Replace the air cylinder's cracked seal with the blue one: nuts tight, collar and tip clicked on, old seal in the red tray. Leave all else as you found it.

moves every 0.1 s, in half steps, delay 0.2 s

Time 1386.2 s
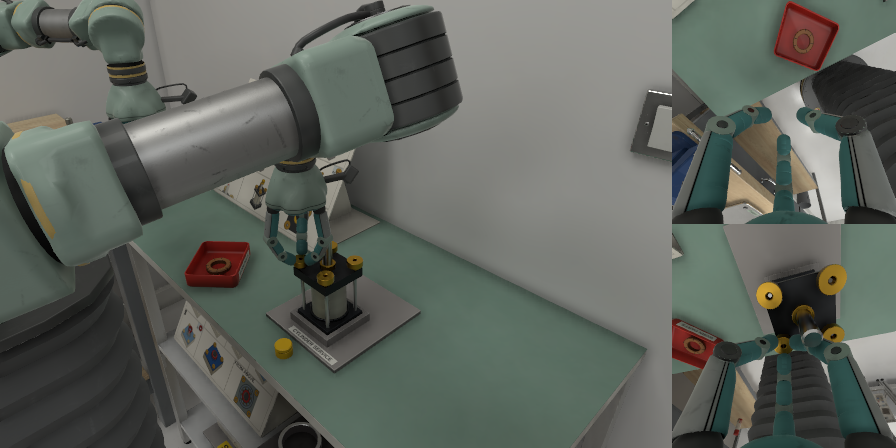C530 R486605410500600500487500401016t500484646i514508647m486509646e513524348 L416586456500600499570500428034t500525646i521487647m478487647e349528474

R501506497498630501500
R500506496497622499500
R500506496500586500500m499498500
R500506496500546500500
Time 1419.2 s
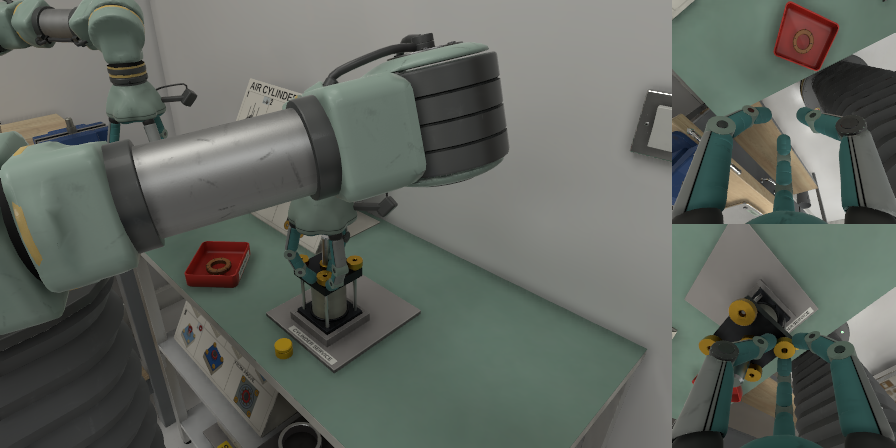C530 R496608399500600500437500422021t500482646i517508646m485511646e520528335 L417586456500600499570500428034t500525646i521487647m478487647e349528474

R498496496500630500500t500507497i486500495m506491496
R499496498500622500500t500508497i485502495m507488495
R499498498500586500500t500509496i484501494m507486494
Ri484501494m507485494
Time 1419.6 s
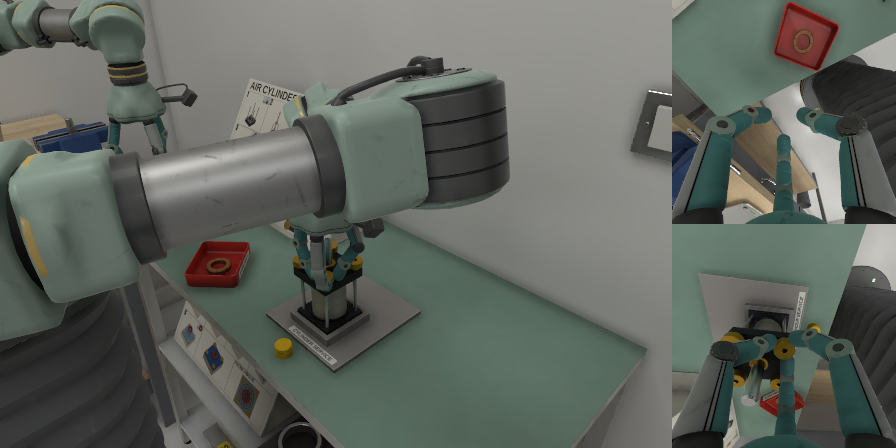C530 R496607399500600500401500488021t500482646i517505646m487513646e520533334 L417586456500600499570500428034t500525646i521487647m478487647e349528474

Rm507484494
R499496498500504500500i483502494m506483494
Rt500510496i483503494
hold
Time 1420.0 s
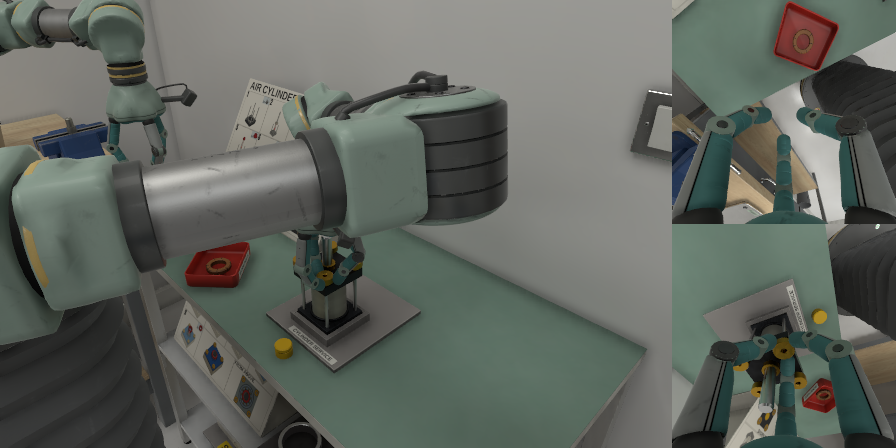C530 R496608399500600500401500515020t500482646i517505646m487513646e521534334 L417586456500600499570500428034t500525646i521487647m478487647e349528474

Rt500508497i490498496m507490496
Rt500503499i496500499m502495499
R500496500t500499500i501500500m499500500
R499494498t500498500i502501500m498501500
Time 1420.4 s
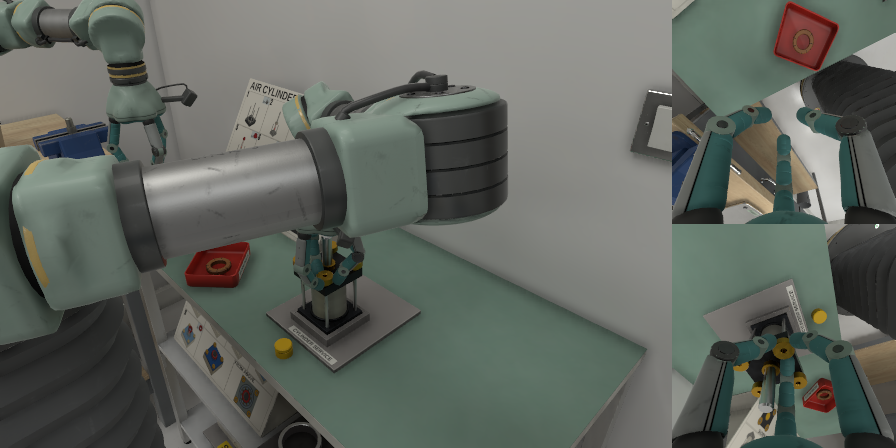C530 R496607399500600500401500515021t500481646i517506646m486513646e521534334 L417586456500600499570500428034t500525646i521487647m478487647e349528474

R499492498t500497500i502502500m497501500
R499484498t500496499i502502499m496502499
R498474496t500494500i504505500m494501500
R493458495m494500500e496468502
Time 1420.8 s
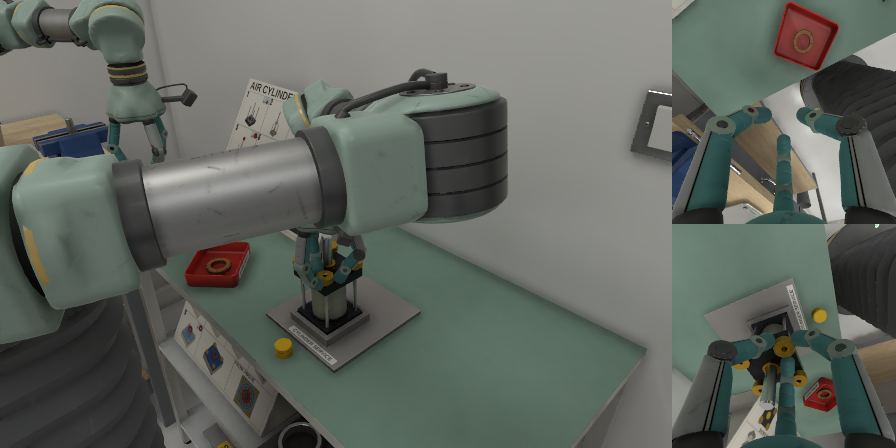C530 R496606399500600500401500516027t500478646i520508646m484515646e520533334 L417586456500600499570500428034t500525646i521487647m478487647e349528474

R485450492500502500500i503504501m495499501e496466502
R470458486500504500500i501503500
R457478482500506500500
R454508481500508500500i500501500m499499500
